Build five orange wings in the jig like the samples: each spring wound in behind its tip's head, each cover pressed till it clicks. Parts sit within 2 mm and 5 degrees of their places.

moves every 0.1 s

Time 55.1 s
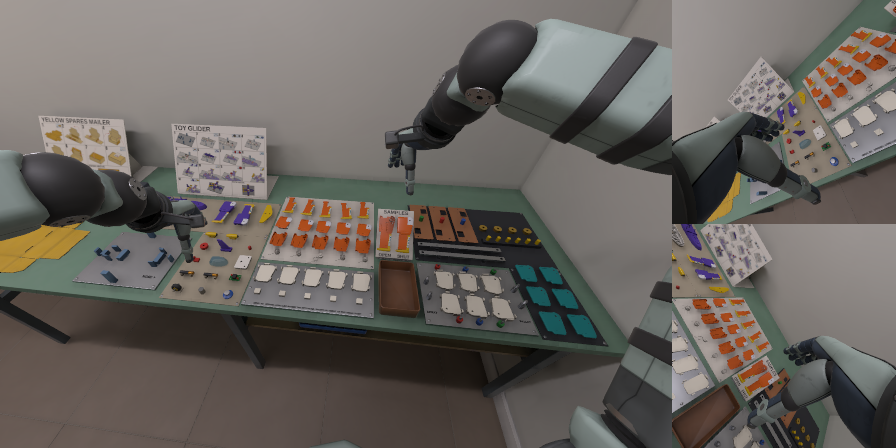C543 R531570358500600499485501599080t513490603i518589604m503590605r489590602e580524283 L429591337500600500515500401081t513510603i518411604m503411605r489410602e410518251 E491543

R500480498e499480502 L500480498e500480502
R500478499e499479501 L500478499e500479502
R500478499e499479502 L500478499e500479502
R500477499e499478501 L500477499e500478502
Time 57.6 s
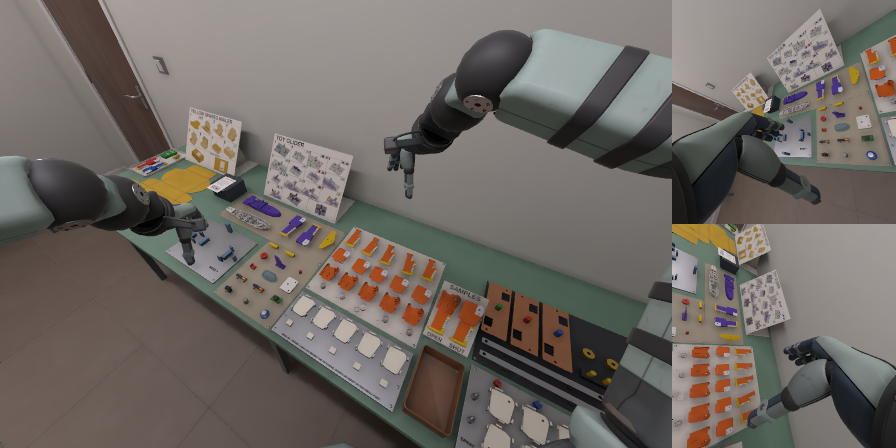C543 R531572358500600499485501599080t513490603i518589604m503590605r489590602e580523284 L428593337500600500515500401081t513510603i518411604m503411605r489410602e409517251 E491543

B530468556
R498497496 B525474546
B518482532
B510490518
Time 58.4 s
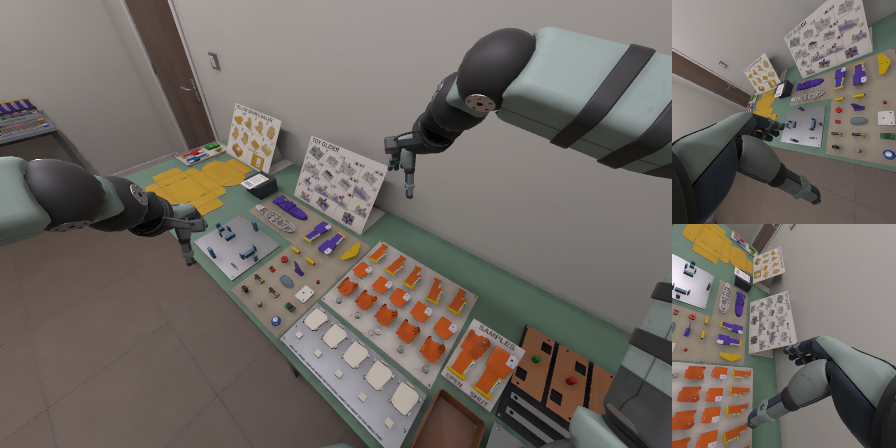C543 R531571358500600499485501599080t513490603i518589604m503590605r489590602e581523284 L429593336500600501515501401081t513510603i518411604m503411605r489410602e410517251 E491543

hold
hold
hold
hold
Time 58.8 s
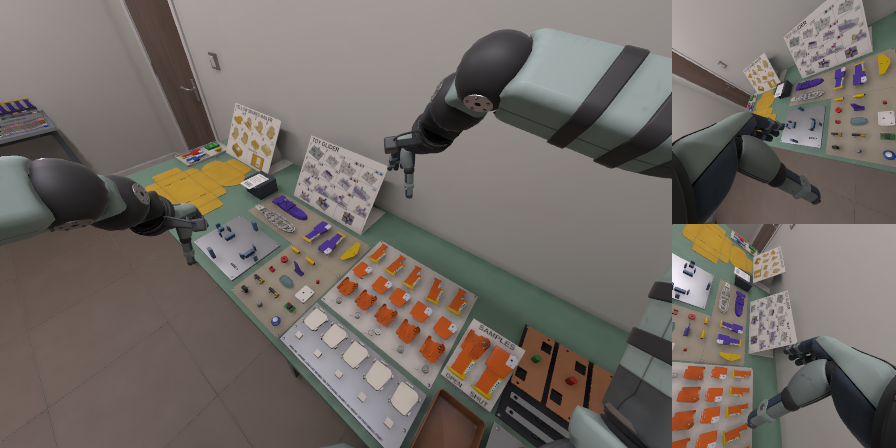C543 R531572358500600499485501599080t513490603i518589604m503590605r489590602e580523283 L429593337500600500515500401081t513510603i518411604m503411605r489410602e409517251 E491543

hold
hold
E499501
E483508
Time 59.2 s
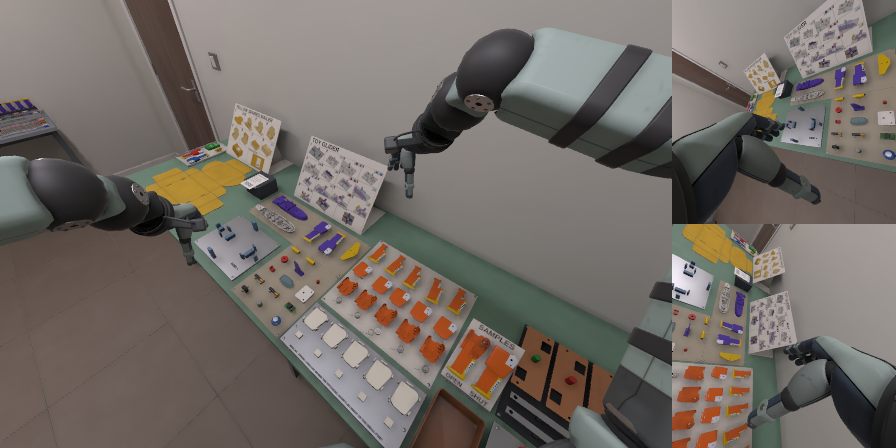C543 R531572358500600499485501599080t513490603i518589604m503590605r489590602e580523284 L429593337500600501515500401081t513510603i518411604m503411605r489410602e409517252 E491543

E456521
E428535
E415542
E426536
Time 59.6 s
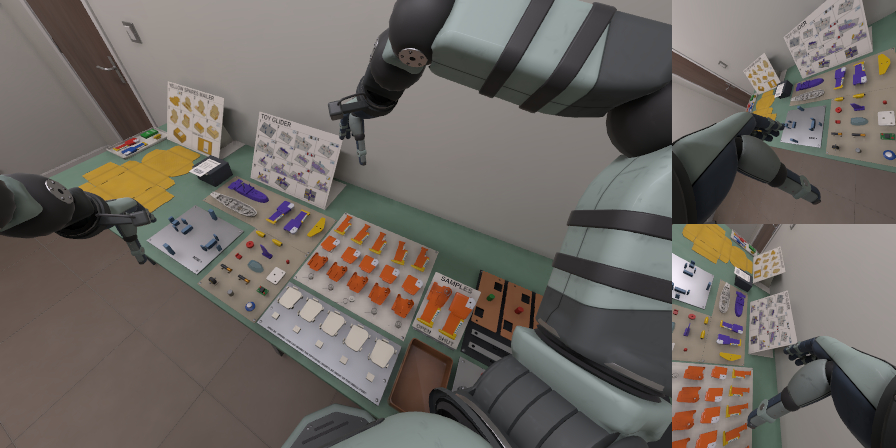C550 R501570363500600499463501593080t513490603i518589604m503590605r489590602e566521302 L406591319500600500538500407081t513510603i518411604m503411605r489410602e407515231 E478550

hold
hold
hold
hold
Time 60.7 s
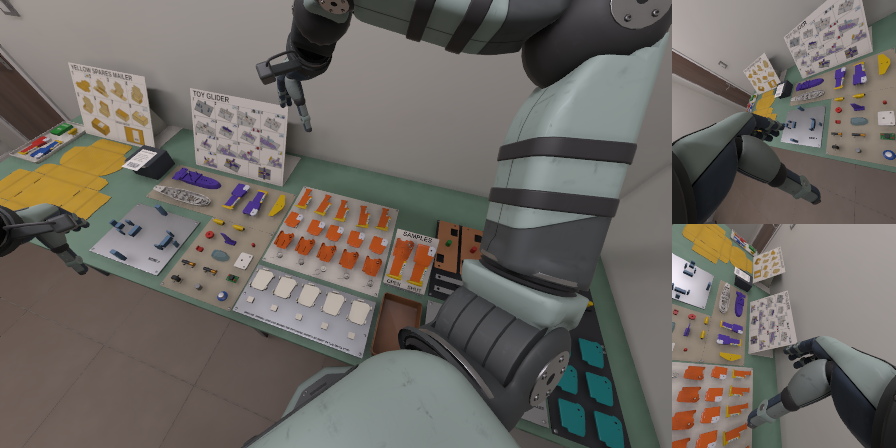C554 R479568363501600499448501585080t513490603i518589604m504590605r489576603e553519313 L393589304500600500552500415081t513510603i518411604m503411605r489410602e408514218 E469554

Rm502500500r502449459
Rr503469458
Rr502492470
hold
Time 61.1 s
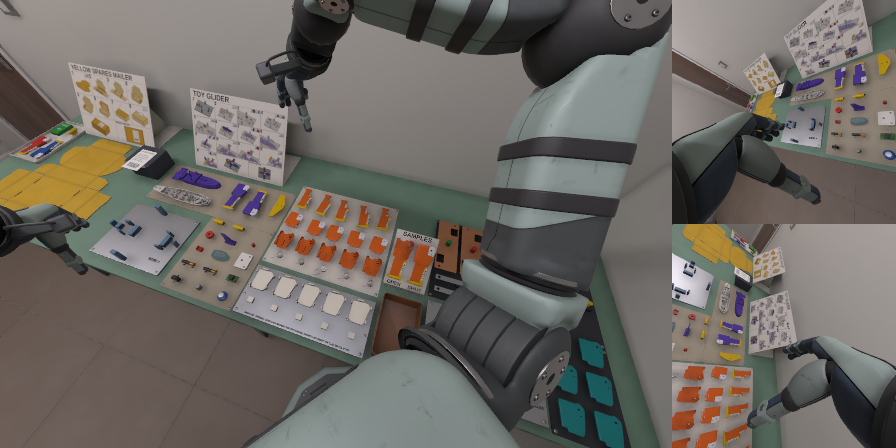C554 R479568363501600499448501585080t513489603i520589604m505590605r492534559e553519313 L393589304500600500552500415081t513510603i518411604m503411605r489410602e408514218 E469554

Rr500500495
R502503498500499500500t500503501i500495501m500497500
R504512497500497500500t500506501i500492501m500494500
R508524495500495500500t500509501m500491500
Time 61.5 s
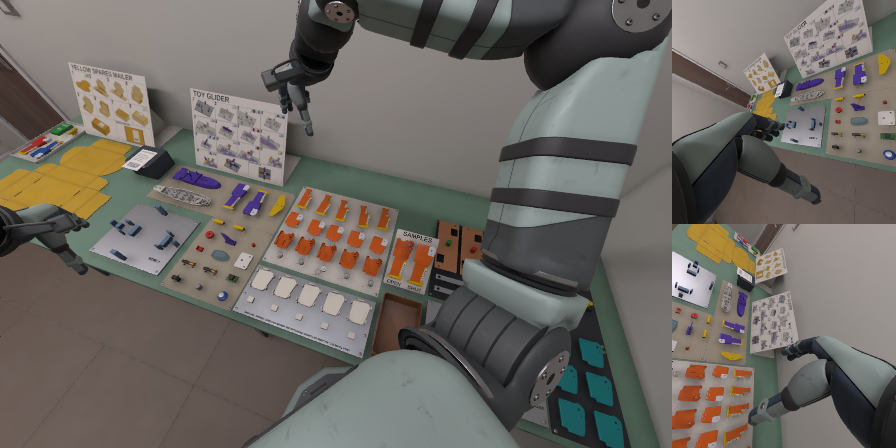C554 R480571363501600499446501584078t513493604i520583605m505586605r492534556e555520314 L393589304500600500552500415081t513510603i518411604m503411605r489410602e408514218 E469554

R511535493500493500500t500504501i500495500m500495500
R514544492500491500500t500504500i500497500m500495500
R515549491501490501500t500508501i500496500m500497500r500500499
R516550490501490501500t500499500i500499500m500499500r500500499
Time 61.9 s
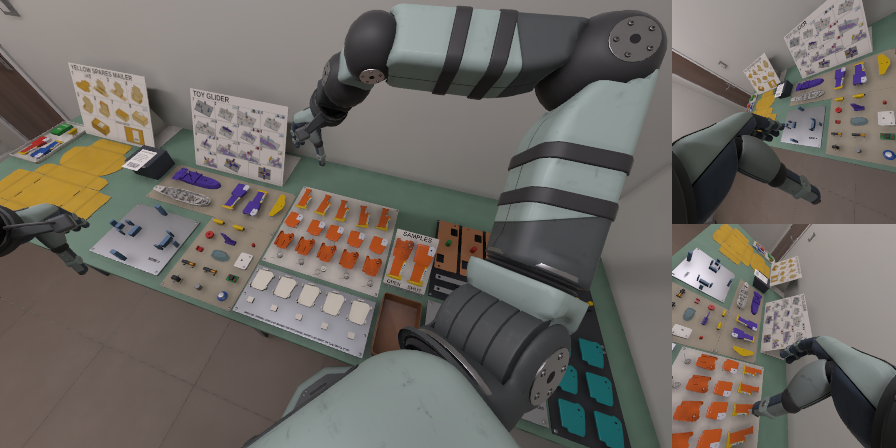C554 R486590359500600500435500576065t513501605i520578605m505580605r492534555e565529318 L393589304500600500552500415081t513510603i518411604m503411605r489410602e408514218 E469554

R515550490500490500500t500500499m500499500r501500500
R515550490500489500500t500508500i500495500m500495500r500500499e521532511
R515551490500489500500t500498499i500501500m500499500r500500501e521535510
R515551490500490500500t500499500
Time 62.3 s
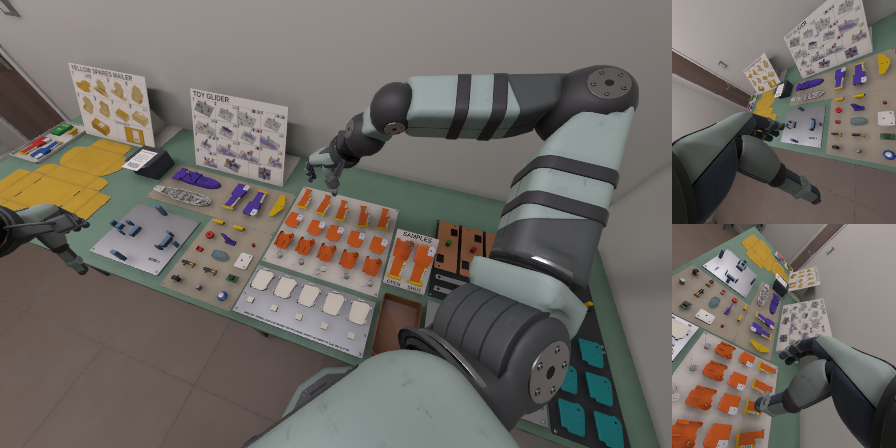C554 R492612356500600500424501566062t513502605i520577605m505577605r492534555e574542322 L393589304500600500552500415081t513510603i518411604m503411605r489410602e408514218 E469554

R516551490500490500500r500500501
R515550490501489500500i500501500
R515551490501489500500
R515551490500490500500
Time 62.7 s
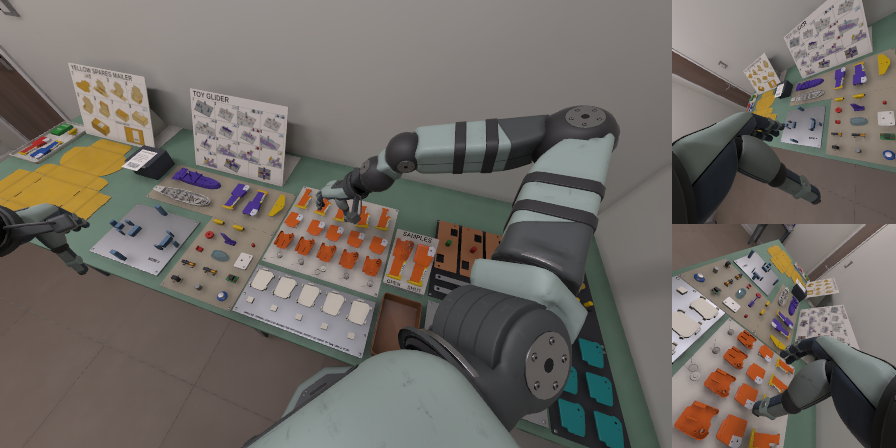C554 R498633352500600500415500553066t513499605i520579605m505579605r492534556e581554323 L393589304500600500552500415081t513510603i518411604m503411605r489410602e408514218 E469554

R515551491500490501500
R515551491500490501500
R515551491501490500500
R513549492501491500500
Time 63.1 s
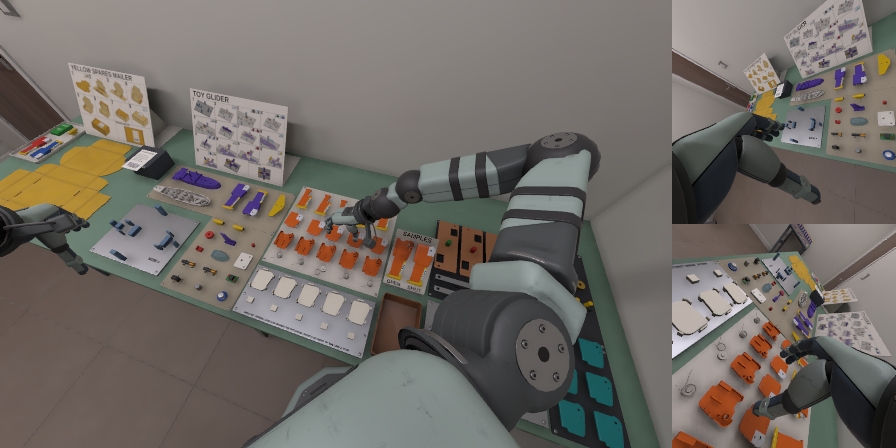C554 R505655348500600500409500541066t513499605i520579605m505579605r492534556e584564324 L393589304500600500552500415081t513510603i518411604m503411605r489410602e408514218 E469554

R511547493500492500500e493520507
R509542494500494500500
R506533495501496500500
R504523496501497500500
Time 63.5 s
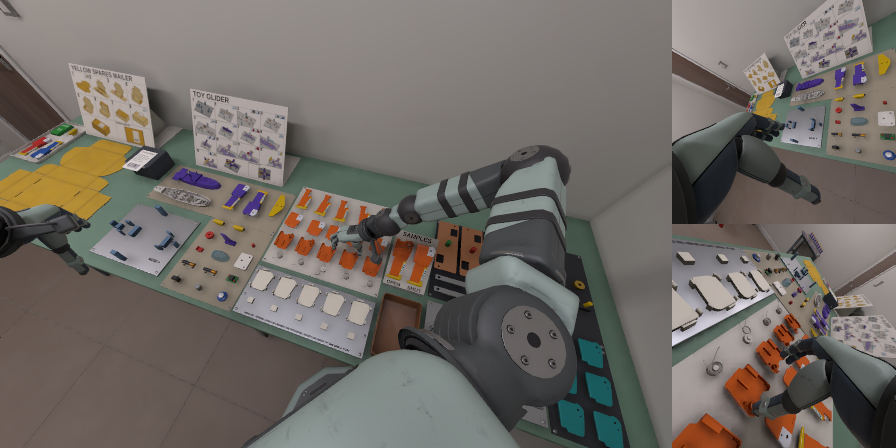C554 R508671346500600501406500533066t513499605i520579605m505579605r492534556e581572326 L393590304500600500552500415081t513510603i518411604m503411605r489410602e408514218 E469554

R503513497500498500500
R502506498
R500501499
hold
hold
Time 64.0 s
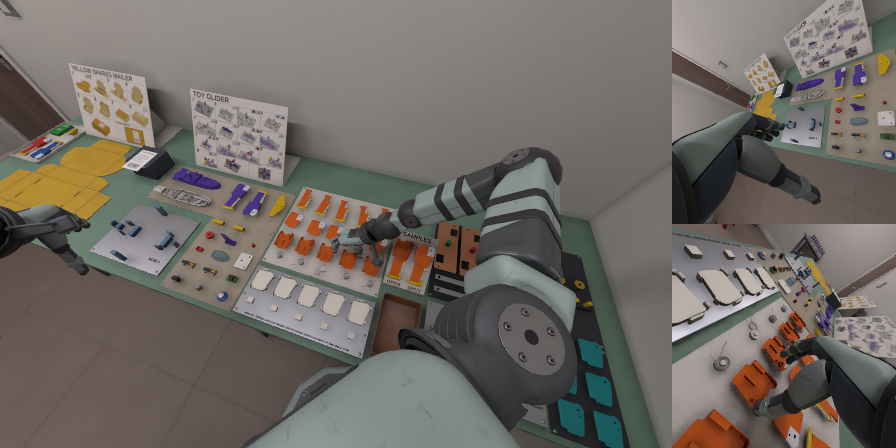C554 R509674346500600500405500532066t513499605i520579605m505579605r492534556e579574327 L393590304500600500552500415081t513510603i518411604m503411605r489410602e408514218 E469554

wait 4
R500498498
hold
hold
hold
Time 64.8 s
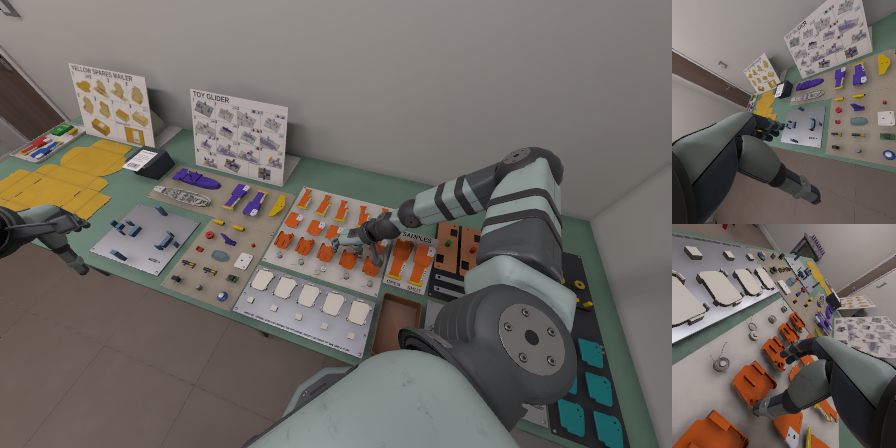C554 R508674346500600500405500532066t513499605i520579605m505579605r492534556e580573327 L393590304500600500552500415081t513510603i518411604m503411605r489410602e408514218 E469554

R502514498499500500500t500502500i500498500m500497500
R504528498498499500500t500504500i500495500m500495500
R504527499
R502515500t500504500i500496500m500495500
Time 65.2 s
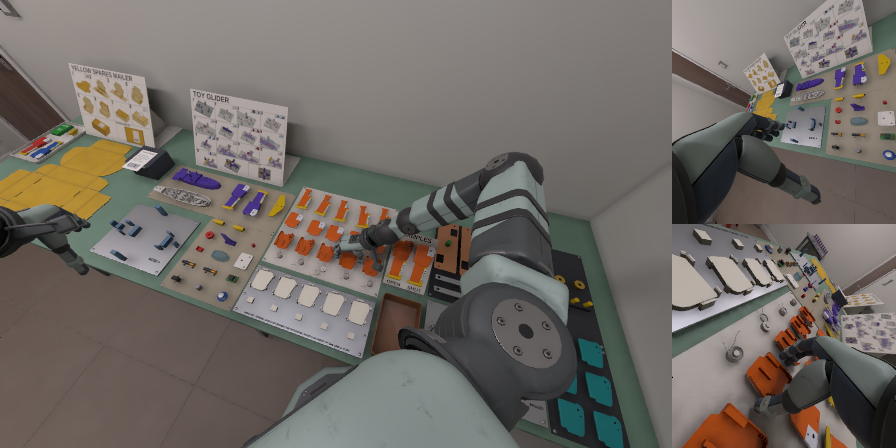C554 R510683346500600498405500531059t513503605i520574605m505574605r492534556e576577329 L393590304500600500552500415081t513510603i518411604m503411605r489410602e408514218 E469554

R500506499t500503500i500495500m500495500
Rt500504500m500495500
Ri500495500m500495500
Rt500504500i500495500m500495500
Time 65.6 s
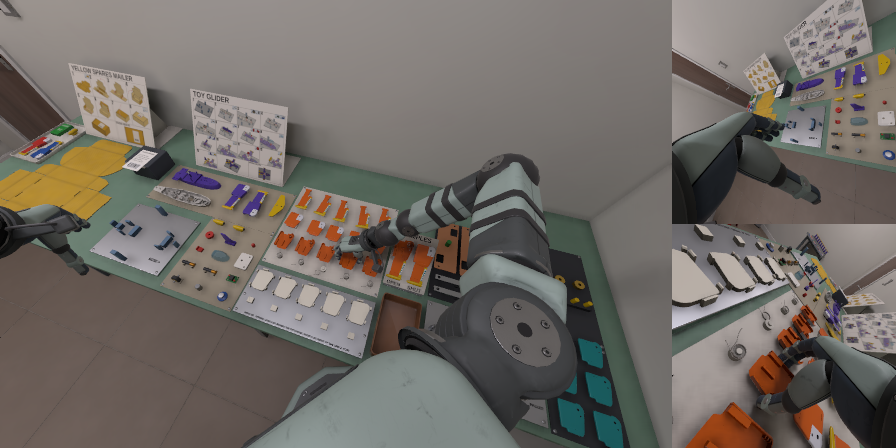C554 R510684346500600498405500531050t513506605i520569605m505569605r492534556e575579329 L393590304500600500552500415081t513510603i518411604m503411605r489410602e408514218 E469554

Rt500499500i500495500m500495500
Ri501500500m500499500
Rt500506500i500499500m500498500r500500499
Rt501514499i500497499m500497499r500500497
Rt501517498i499494499m500494498
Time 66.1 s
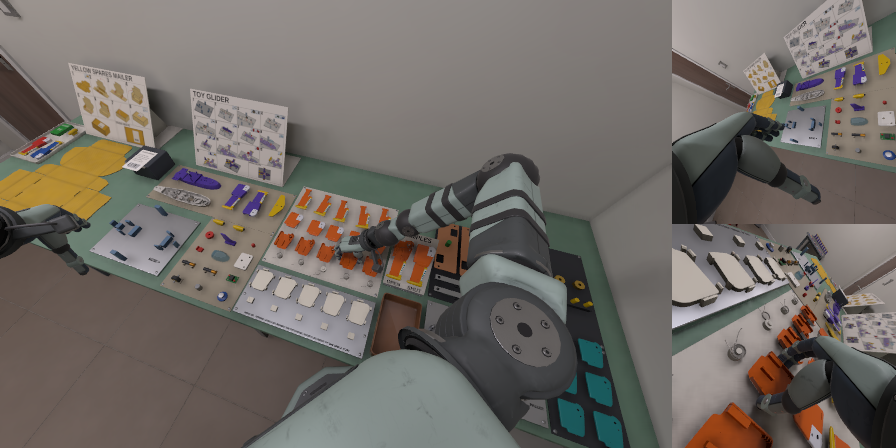C554 R510684346500600498405500531048t513506605i520568605m505568606r492534555e575578329 L393590304500600500552500415081t513510603i518411604m503411605r489410602e408514218 E469554

Rt500514499i499493499
R500496499t500515499i499491499m500491498r500500498
R500491498r500500498
R500484496r500500498
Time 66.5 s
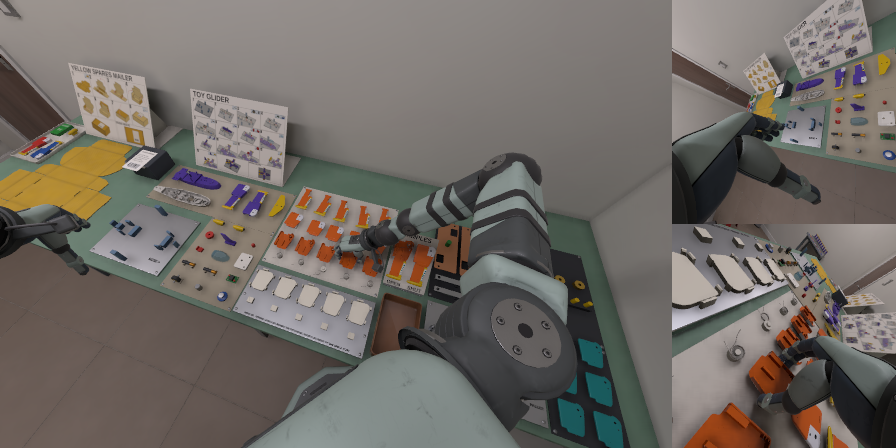C554 R510682345500600498405500531047t513507605i520567605m505567605r492534552e576578329 L393590304500600500552500415081t513510603i518411604m503411605r489410602e408514218 E469554

R501480491r500500498
R503484478e518496490
R505492463r500500498e519501489
R506497454
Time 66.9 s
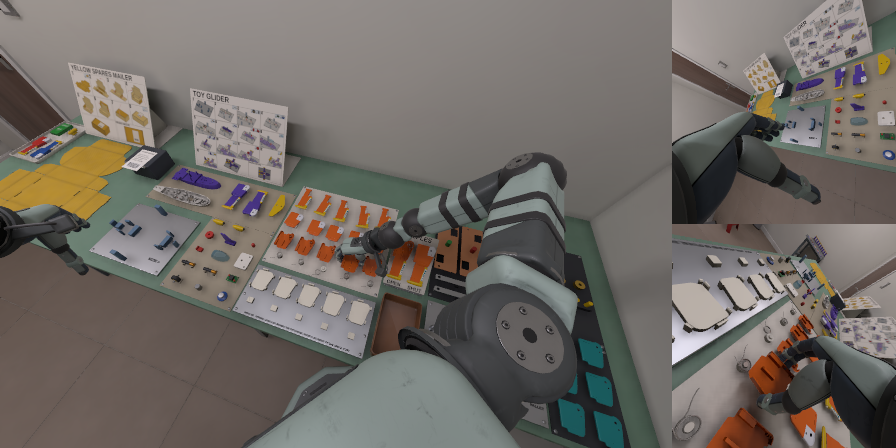C554 R511676337500600498405500531047t513507605i520567605m505567605r492534550e582575325 L393589304500600500552500415081t513510603i518411604m503411605r489410602e408514218 E469554

R506499452
R506500453r500501498
R506500453
R506501455
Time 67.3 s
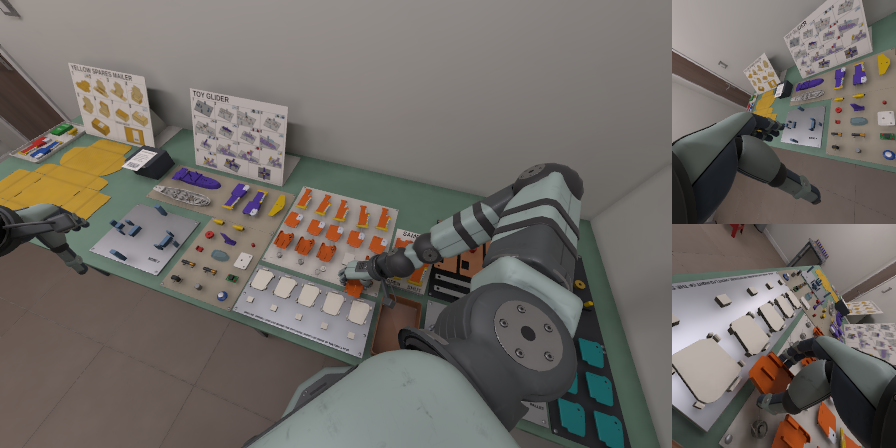C554 R513676318500600498405500531047t513507605i520567605m505567605r492535548e588578321 L393589304500600500552500415081t513510603i518411604m503411605r489410602e408514218 E469554

R506503460
R505506468r500501500
R503507477
R501506485
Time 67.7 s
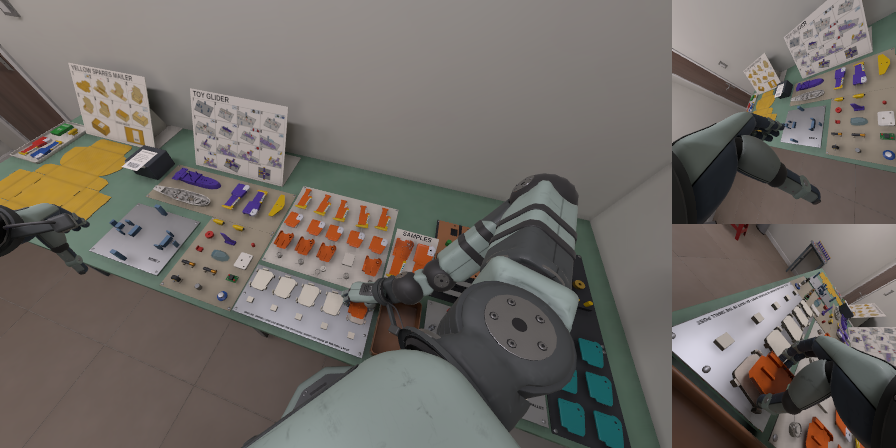C554 R515678305500600498405500531047t513507605i520567605m505567605r492535547e588582321 L393589304500600500552500415081t513510603i518411604m503411605r489410602e408514218 E469554

R500503492
R500501497
hold
hold
hold
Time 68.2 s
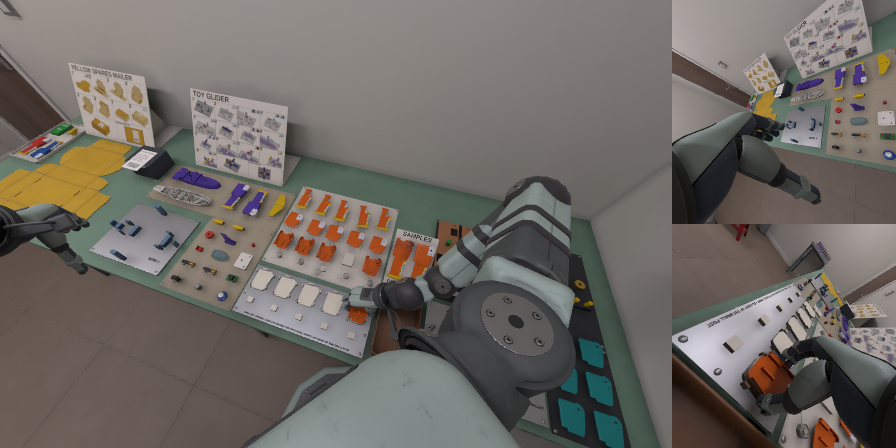C554 R515679303500600498405500531047t513507605i520567605m505567605r492536547e587584321 L393589304500600500552500415081t513510603i518411604m503411605r489410602e408514218 E469554

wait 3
R500503498500501499500
R500506498
R499507498
R499505500
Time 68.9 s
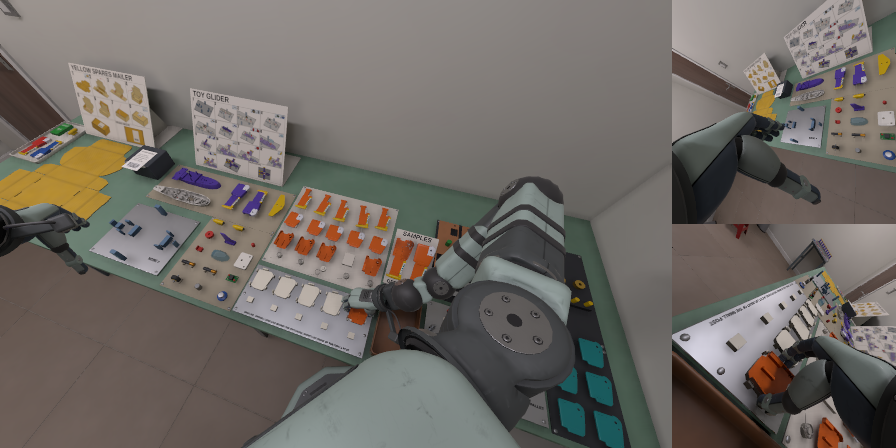C554 R515681302500600498405501532047t513507605i520567605m505567605r492536547e585585322 L393589304500600500552500415081t513510603i518411604m503411605r489410602e408514218 E469554

R500503499
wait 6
Rt501508500i500496500m500496500
Rt499500500i500499500m500499500
Rt500499500i500501500m500501500
hold
Rt500499500i500501500m500501500
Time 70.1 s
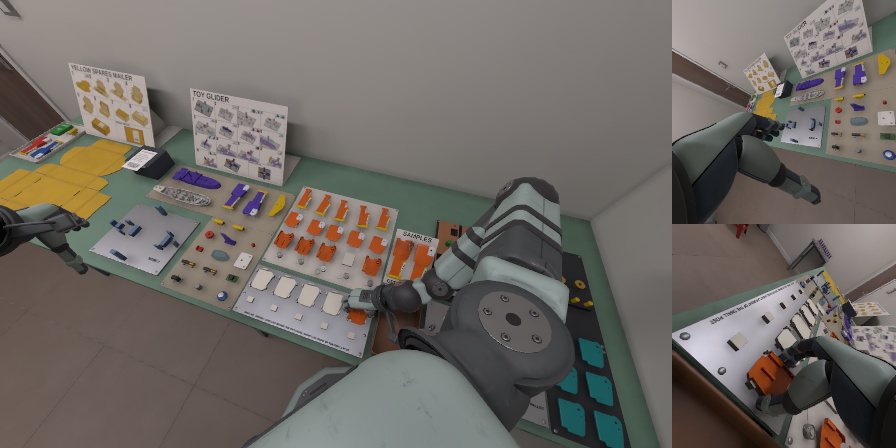C554 R515682302500600498405501532051t512505605i520568605m505568605r492536547e584586323 L393589304500600500552500415081t513510603i518411604m503411605r489410602e408514218 E469554

Ri500501500m500501500
Rt500495500i500506500m500506500
R500500499t500496500i500507500m500507500r500499504
Rt500498500r500498505
Rt500501500r500498506
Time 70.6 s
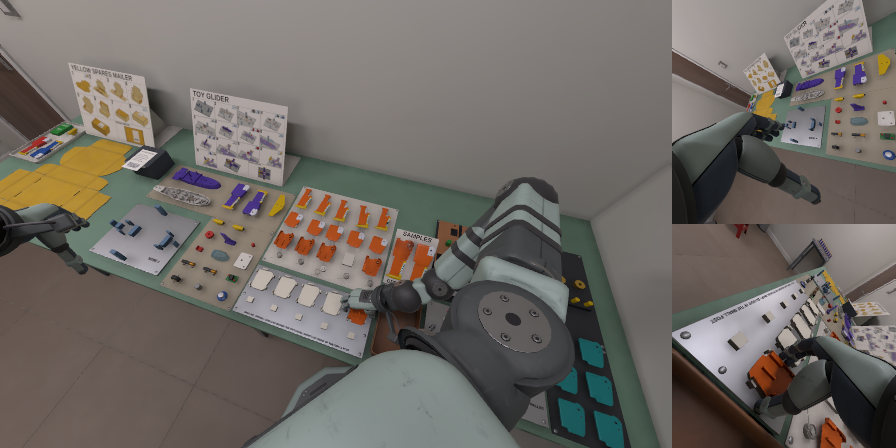C554 R515682302500600498405501532061t512501605i520575605m506575605r492535550e584586323 L393589304500600500552500415081t513510603i518411604m503411605r489410602e408514218 E469554

R500496499r500499505
R500491499
R501485503
R503481509e521485486
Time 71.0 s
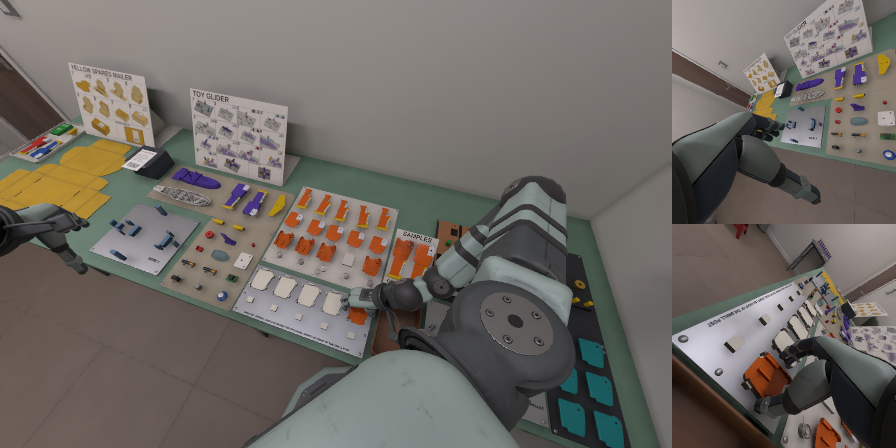C554 R515679303500600498405501532060t512502605i520575605m506575605r492533555e587583321 L393589304500600500552500415081t513510603i518411604m503411605r489410602e408514218 E469554

R505483521501500501500e523484483
R507491534501500502500
R509497544500500502500
R510499549500500502500
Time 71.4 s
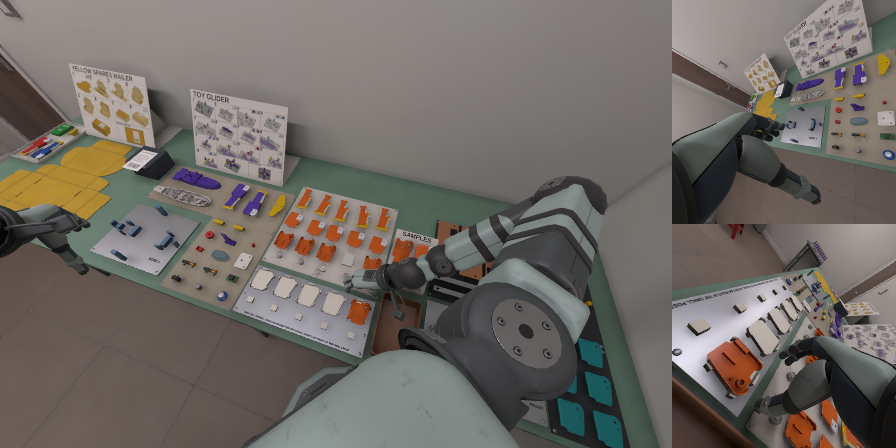C554 R518675317498600499405499532060t512502605i520575605m506575605r492534555e594578316 L393590304500600501552500415081t513510603i518411604m503411605r489410602e407514218 E469554

R510500548501500502500
R509502545501500502500
R508504537
R506507527
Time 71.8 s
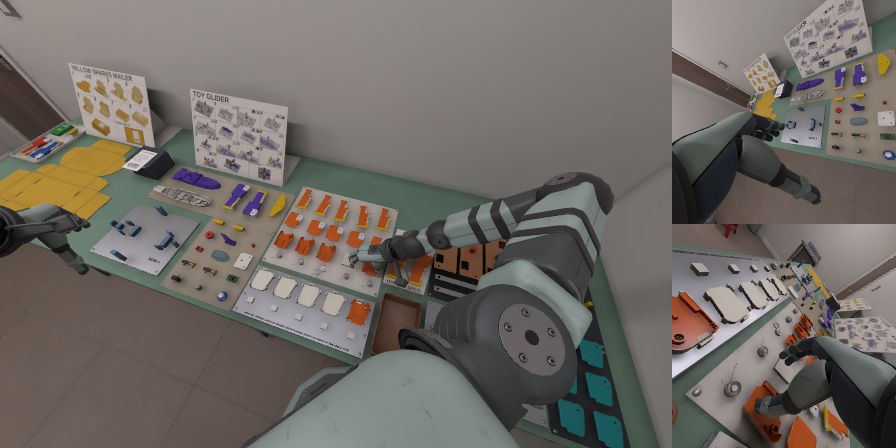C554 R521676333496600500405496532060t512502605i520575605m506575605r492534555e594576316 L393590304500600500552500415081t513510603i518411604m503411605r489410602e407514218 E469554

R503508517501500501500
R502506509
R501502503
hold
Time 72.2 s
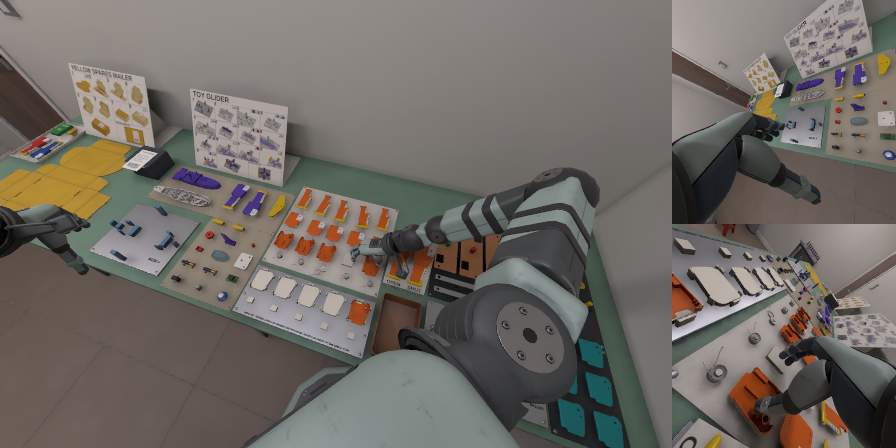C554 R523679340495600500405495532060t512502605i520575605m506575605r492534555e591577318 L393590304500600500552500415081t513510603i518411604m503411605r489410602e408514218 E469554

R500499499
hold
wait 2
R499503499
R499507499500499500500
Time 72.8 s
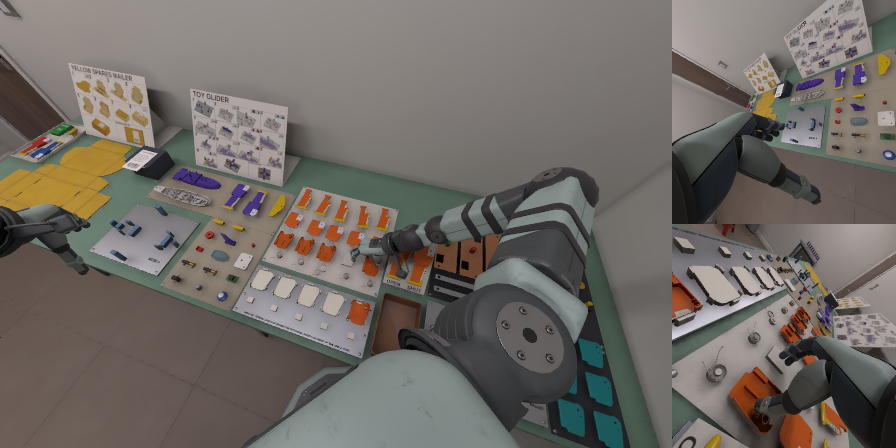C554 R523679341495600500405495532060t512502605i520575605m506575605r492534555e591577319 L393590304500600500552500415081t513510603i518411604m503411605r489410602e407514218 E469554

R499508499
R500506499
R500504499
R500502498
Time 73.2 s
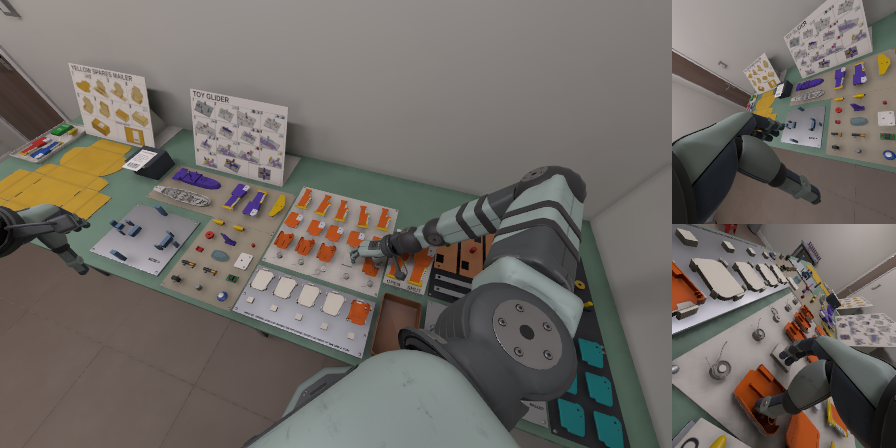C554 R523682341495600500405495531060t512502605i520575605m506575605r492534555e588578321 L393590304500600500552500415081t513510603i518411604m503411605r489410602e408514218 E469554

R498500499
R496499500
R494499501
R492499502
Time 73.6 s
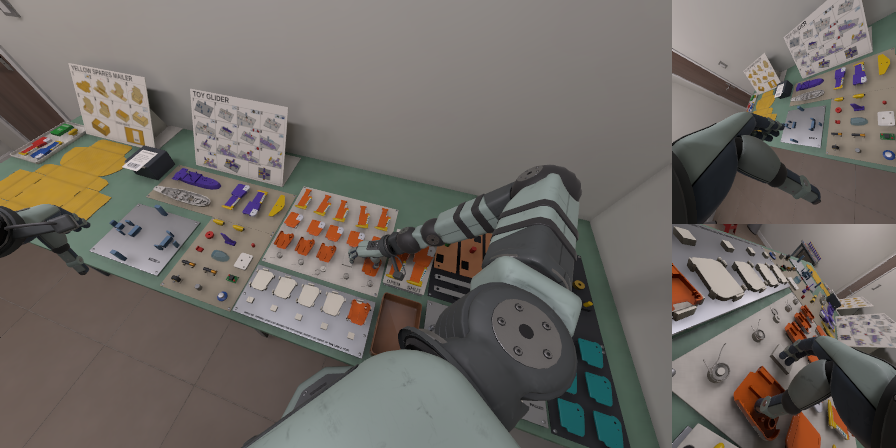C554 R521682341495600500405495531060t512502605i520575605m506575605r492534555e587578322 L393590304500600500552500415081t513510603i518411604m503411605r489410602e407514218 E469554

R493499501
R496499501
R498496499
R500493499500500499500
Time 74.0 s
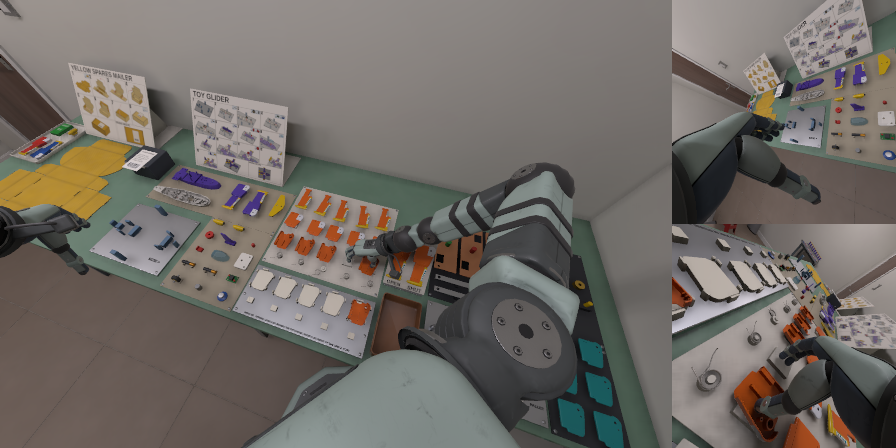C554 R519682342495600500405495531060t512502605i520575605m506575605r492534555e586578323 L393590304500600500552500415081t513510603i518411604m503411605r489410602e408514218 E469554

R504490498
R508490497499500498500
R512493496499500497500
R513497497499500497500
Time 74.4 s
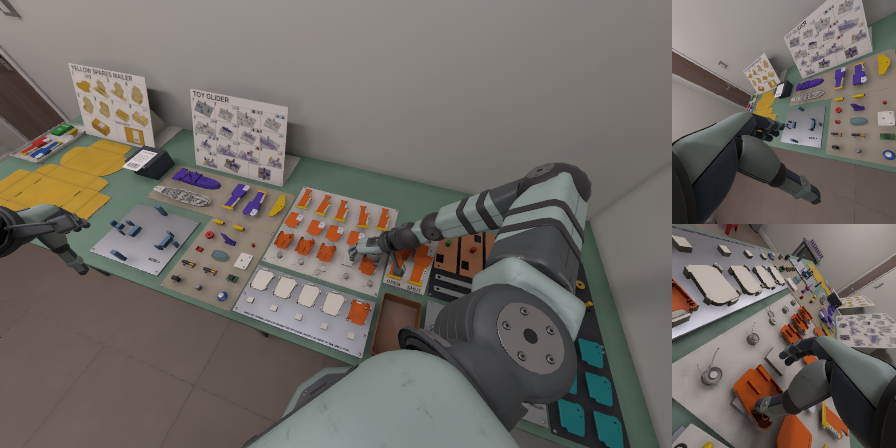C554 R522679341498600499405498531060t512502605i520575605m506575605r492534555e589576320 L393590304500600500552500415081t513510603i518411604m503411605r489410602e408514218 E469554

R510499497499500497500
R506499498
hold
hold
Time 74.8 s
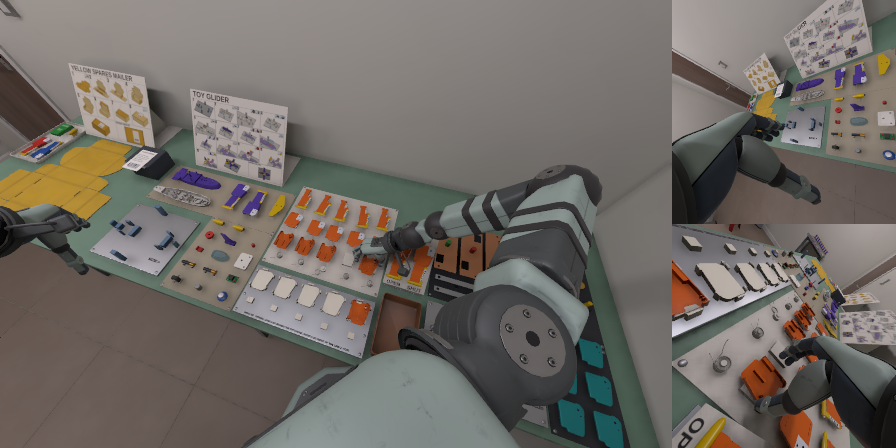C554 R525678341500600498405501531060t512502605i520575605m506575605r492534555e591575319 L393590304500600500552500415081t513510603i518411604m503411605r489410602e407514218 E469554

R500499499
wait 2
R501501499500503500500t500498500i500503500m500503500
R501503499500506500500
R501503499500507500500t500498500
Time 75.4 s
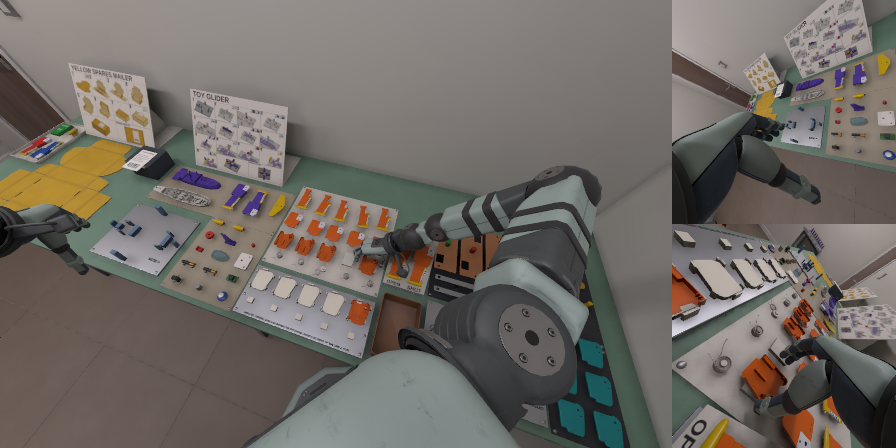C554 R526679341500600498407501536064t512501605i520578605m506578605r492534555e591576319 L393590304500600500552500415081t513510603i518411604m503411605r489410602e407514218 E469554

R501503499501505500500
R501506499
R500509499
R500508499
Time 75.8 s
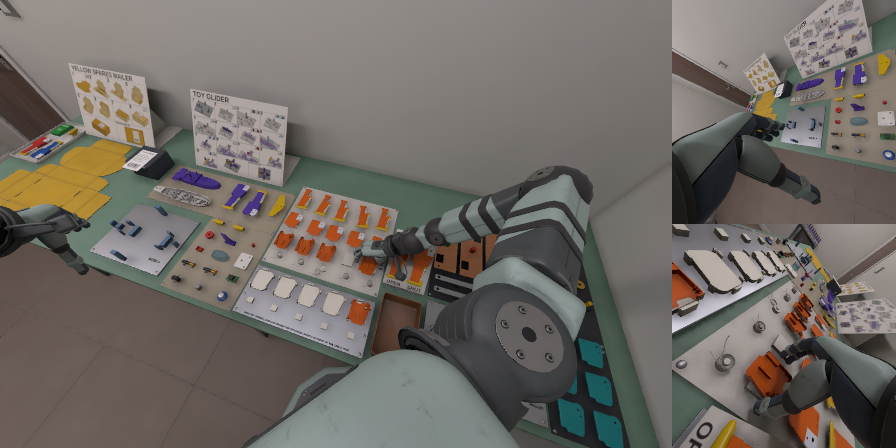C554 R526682341500600499408501539065t512500605i520578605m506578605r492534555e589577320 L393590304500600500552500415081t513510603i518411604m503411605r489410602e407514218 E469554

R500505499
hold
hold
hold
Rt500503500i500496500m500496500
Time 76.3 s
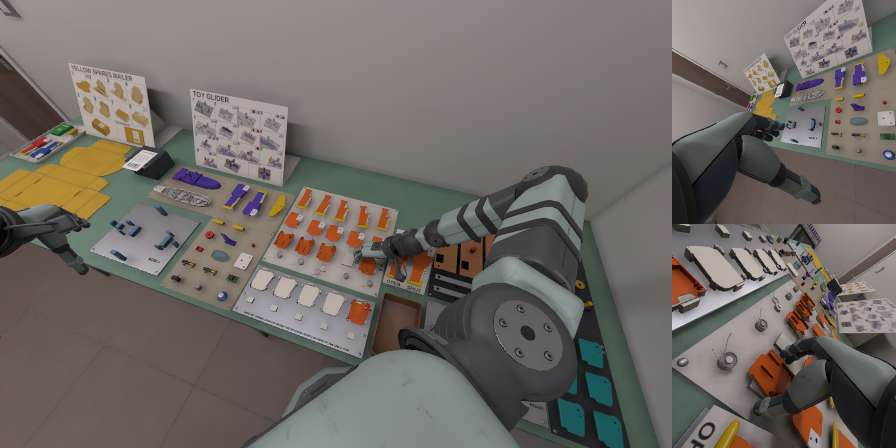C554 R526683341500600499408501539065t512500605i520578605m506578605r492534555e589578321 L393590304500600500552500415081t513510603i518411604m503411605r489410602e407514218 E469554

Rt500504500i500494500m500495500
Rt500504500i500494500m500495500
Rt500504500i500494500m500495500
Rt500504500i500494500m500495500
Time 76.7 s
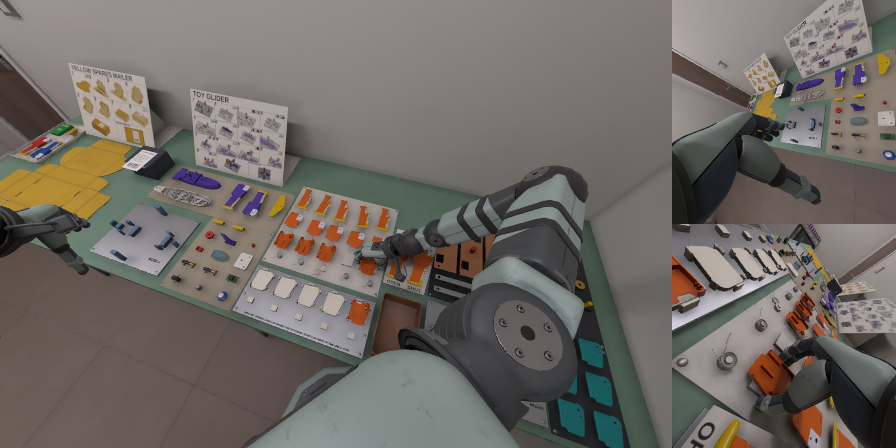C554 R526683341500600499408501539054t512505605i520571605m506572605r492534555e589578321 L393590304500600500552500415081t513510603i518411604m503411605r489410602e408514218 E469554

Rt500504500i500495500m500495500
Rt500504500i500495500m500495500
Rt500499500i500500501m500495500
Rt500502500i500499500m500499500
Rt501509500i500497500m500498500r500500499
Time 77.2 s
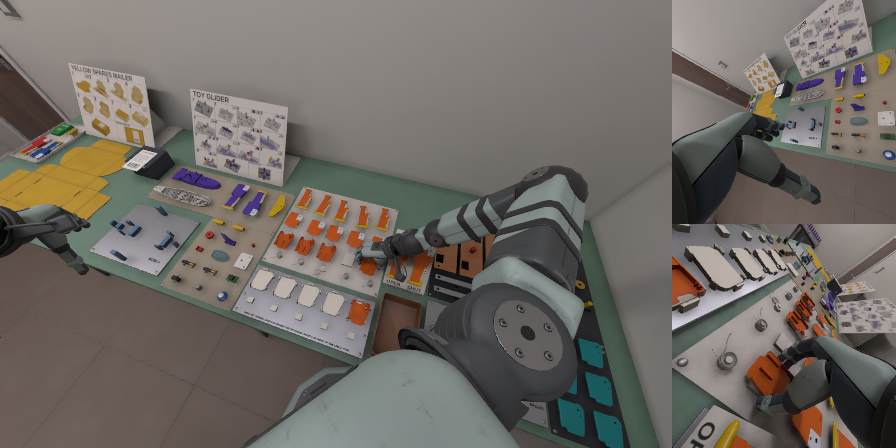C554 R526683341500600499408501539050t512505605i520568606m506568605r492534555e589578321 L393590304500600500552500415081t513510603i518411604m503411605r489410602e407514218 E469554

Rt501516499i499493499m500496499r500500497
Rt501516499m500494499
R499497499t501515498i499492499m500492498
R499494499i500491499r500500498
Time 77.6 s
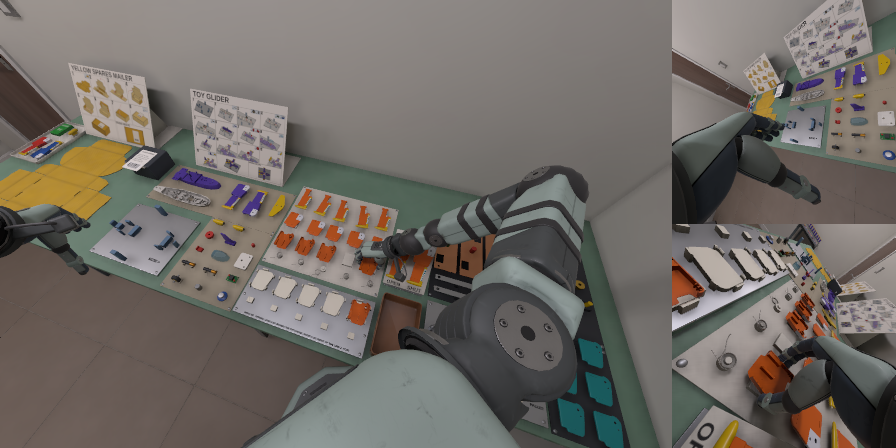C554 R526683341500600499408501539047t513508605i520567605m506568605r492534552e589577320 L393590304500600500552500415081t513510603i518411604m503411605r489410602e407514218 E469554

R499488498r500500498
R497481495t500515499r500500498
R490481487e510498491
R480488477500498500500i499492499r500500498
